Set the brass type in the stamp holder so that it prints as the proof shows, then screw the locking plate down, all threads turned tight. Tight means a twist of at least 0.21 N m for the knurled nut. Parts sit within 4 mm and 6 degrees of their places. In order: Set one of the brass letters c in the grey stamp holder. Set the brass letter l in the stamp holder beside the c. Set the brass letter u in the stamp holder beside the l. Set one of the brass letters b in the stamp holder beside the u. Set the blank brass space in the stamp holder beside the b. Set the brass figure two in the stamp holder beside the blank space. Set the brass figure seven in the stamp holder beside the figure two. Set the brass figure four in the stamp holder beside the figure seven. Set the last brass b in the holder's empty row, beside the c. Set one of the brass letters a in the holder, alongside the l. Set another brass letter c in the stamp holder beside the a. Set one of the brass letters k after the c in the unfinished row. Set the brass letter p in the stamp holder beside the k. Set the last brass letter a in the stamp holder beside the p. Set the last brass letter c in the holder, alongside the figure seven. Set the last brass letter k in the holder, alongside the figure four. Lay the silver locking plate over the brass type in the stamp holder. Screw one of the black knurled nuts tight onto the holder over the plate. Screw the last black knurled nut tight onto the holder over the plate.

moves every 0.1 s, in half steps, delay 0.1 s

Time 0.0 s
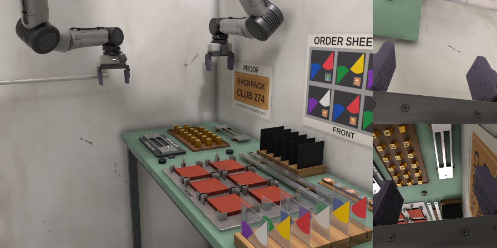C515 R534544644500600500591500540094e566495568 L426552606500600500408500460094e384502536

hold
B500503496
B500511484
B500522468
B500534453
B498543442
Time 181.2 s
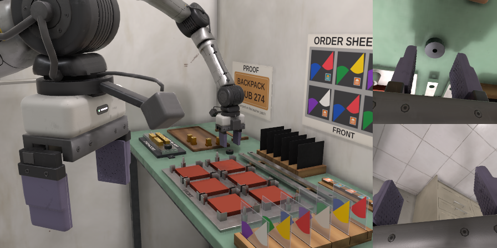C515 R477544333500600500467500406094e400519353 L538605567500600500591500541046e504492601

L500536500500502500500
L498538498e510522479
L498528500
L502516502
L500508502
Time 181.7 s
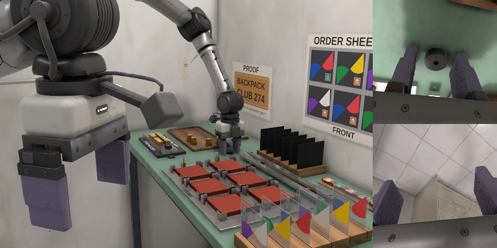C515 R477544333500600500467500406094e400519354 L538612567500600500592500540046e506497597

L500504500
hold
L500500500
L500500500500500500460
L500500500500500500460
L500500500500500500460
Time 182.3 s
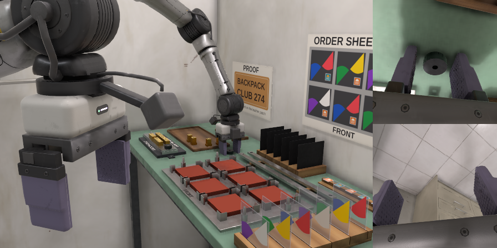C515 R477544333500600500467500406094e400519354 L538613567500600500592500540046e506497596

hold
L500500500500500500460
hold
hold
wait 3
L500478500
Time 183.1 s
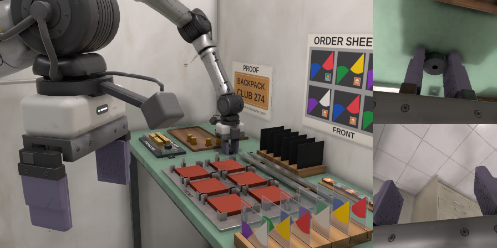C515 R477544333500600500467500406094e400519354 L538613567500600500592500540027e506498596

L496456504500496500500
L479446515500480500500
L454452527500464502500
L429462539500454502500
L416472548500452500500
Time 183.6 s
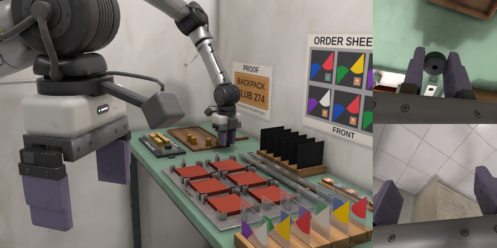C515 R477544333500600500467500406094e400519354 L533603570500600500585500552027e502490604

L410480552500452500500
L408486554500452500500
L410488554500454500500
L410490552498454500500
L410494552498452500500
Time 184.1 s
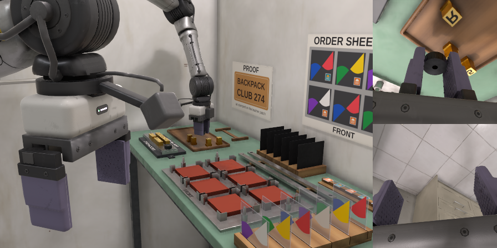C515 R477544333500600500467500406094e400519354 L510598583500600500556500583027e490479615

L408494554500452502500
L408496554500452502500
L408496554500452500500
L410498552500452500500
L412500550500454500500
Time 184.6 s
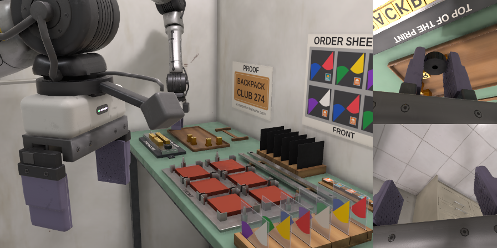C515 R477544333500600500467500406094e400519354 L486596598500600500515500599027e482472620

L416502548500454500500
L419502546500454500500
L431504541500454500500
L446506532500454500500
L469506518500468500500
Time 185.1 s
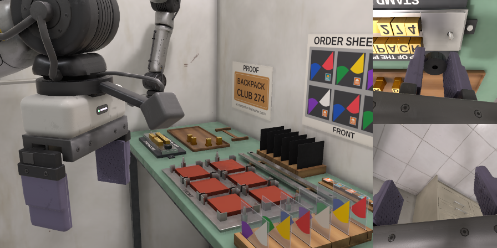C515 R477544333500600500467500406094e400519354 L464597610500600500474500597027e478471622

L487502507500486500500
hold
hold
L500514500
L502528500
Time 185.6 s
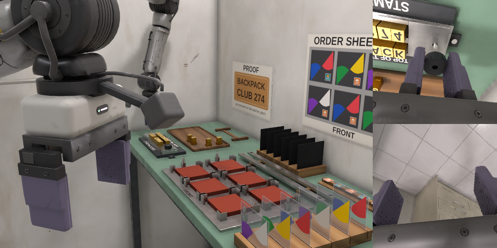C515 R477544333500600500467500406094e400519354 L460598612500600500460500592027e477472622

L502530498502500500500
L502520500
L500514502
L498510502
L500510500e504510496
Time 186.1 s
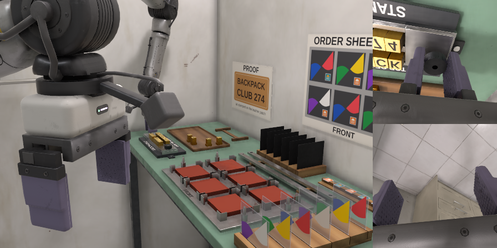C515 R477544333500600500467500406094e400519354 L460604612500600500460500592027e476478621

L500510500
hold
L500502500
hold
hold
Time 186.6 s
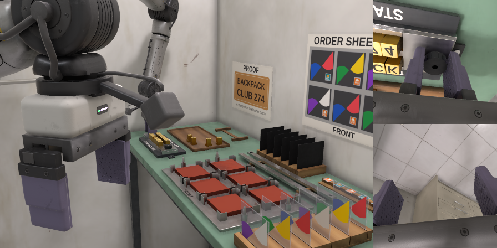C515 R477544333500600500467500406094e400519353 L460605612500600500461500592027e476479621

L500502500500544500500
L500502500500590500500
L500502500500612500500
L500502500500614500500
L500502500500614500500
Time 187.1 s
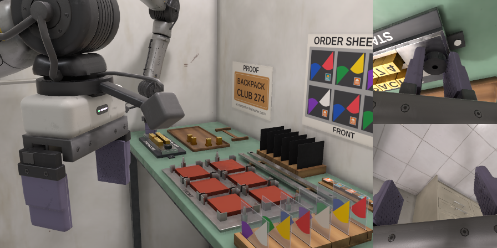C515 R477544333500600500467500406094e400519353 L460605612500600500521500598027e477480620

L500502500500614500500
L500502502500612500500e517504493
L500502502500614500500
L500502502500614500500
L500502502500614500500
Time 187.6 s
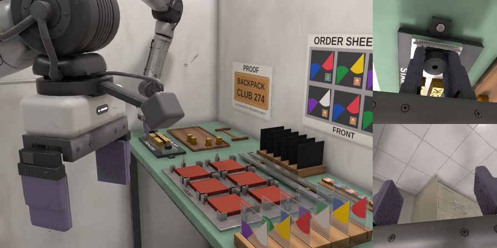C515 R477544333500600500467500406094e400519353 L460605612500600500591500542027e480480619

L500502502500614500500
L500502502500614500500
L502502502502612500500
L502502502500614500500
L502502502500614500500
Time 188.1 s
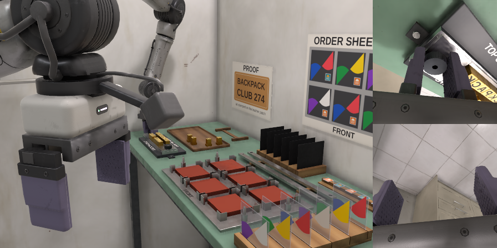C515 R476544333500600500467500406094e400519353 L460605612500600500577500436027e482481618

L502502502500614500500e502502498
L502502502500614498500
L502502500500614498500e498504500
L502502500500614500500
L502502500500612500500e500500500
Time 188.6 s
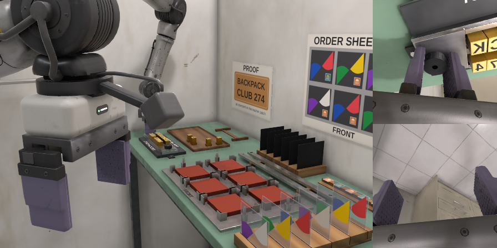C515 R476544333500600500467500406094e400519354 L460605612500600500485500401027e483481618

L502502500500612500500
L502502500500614500500e500500500
L502502500500614500500
L502502500500614500500e496500502
L502502498500612500500
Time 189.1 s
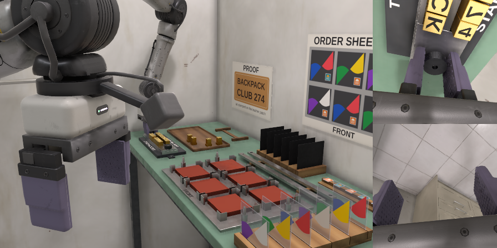C515 R477544333500600500467500406094e400519353 L460605613500600500407500462027e484481618

L502502498500612500500e500498500
L500502498500614500500
L500502498500606500500
L500502498500566500500
L500502498498526500500
